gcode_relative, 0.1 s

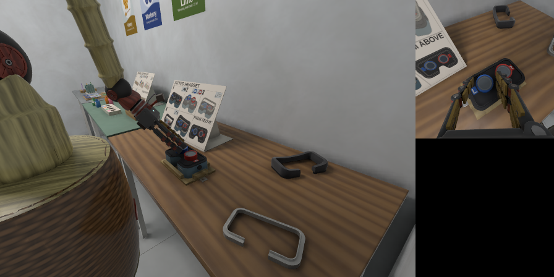R 392 223 93, 61 -20 -77, -29 -96 2, 58. Camera 236 -450 407, 35 85 -41, 91 -40 -6

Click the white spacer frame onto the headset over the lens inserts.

G91 G1 X0.1 Y0.4 Z6.7
